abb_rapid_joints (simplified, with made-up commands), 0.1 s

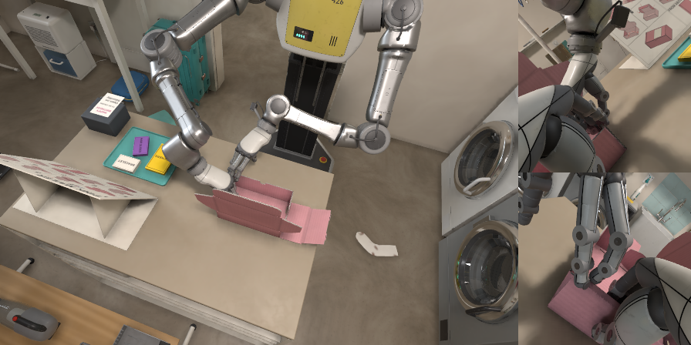R joints 56 46 -64 86 104 -51 -57, 659 -128 35, 7 11 -99, -1 99 10, 3, tips 17 43 132, 24 62 134, 7 62 134, -11 64 131. L joints 40 15 -72 108 -6 -82 70, 547 -108 68, 25 -8 -96, -91 32 -26, 104, tips 9 10 133, 25 -110 136, 6 -115 134, -11 -113 131. Torso joints 764. Base. Camera 1080 91 896, -53 -14 -84, -32 94 5
T_ROB_R: MoveAbsJ [56.3,45.9,-63.7,86.0,103.9,-50.6,-57.0], v10, fine, tool0;
T_ROB_R: g_MoveTo 3.3;
T_ROB_R: Set_thumb [17.4,42.7,132.4];
T_ROB_R: Set_index [23.6,61.8,134.4];
T_ROB_R: Set_middle [6.5,62.4,134.2];
T_ROB_R: Set_ring [-11.1,63.5,130.7];
T_ROB_L: MoveAbsJ [40.3,14.8,-71.6,108.2,-6.1,-81.7,69.6], v10, fine, tool0;
T_ROB_L: g_MoveTo 103.7;
T_ROB_L: Set_thumb [8.7,10.3,132.7];
T_ROB_L: Set_index [25.1,-110.4,135.5];
T_ROB_L: Set_middle [6.4,-115.1,133.8];
T_ROB_L: Set_ring [-11.3,-112.9,131.5];
Set_torso [764.3];
Set_base [0.0,0.0,0.0];

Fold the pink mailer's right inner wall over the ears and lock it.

T_ROB_R: MoveAbsJ [56.2,45.4,-63.8,85.1,103.9,-50.6,-57.2], v40, fine, tool0;
T_ROB_R: g_MoveTo 0.1;
T_ROB_R: Set_thumb [18.4,74.6,116.4];
T_ROB_R: Set_index [22.5,44.9,127.3];
T_ROB_R: Set_middle [6.0,53.5,130.4];
T_ROB_R: Set_ring [-11.0,60.7,129.8];
T_ROB_L: MoveAbsJ [40.7,14.5,-70.8,106.8,-2.3,-81.8,68.7], v80, fine, tool0;
T_ROB_L: Set_thumb [8.3,10.4,133.5];
T_ROB_L: Set_index [25.2,-112.0,135.3];
T_ROB_L: Set_middle [6.4,-108.9,137.3];
T_ROB_L: Set_ring [-10.9,-112.2,131.4];
Set_torso [763.1];
Set_base [0.0,-0.2,0.0];
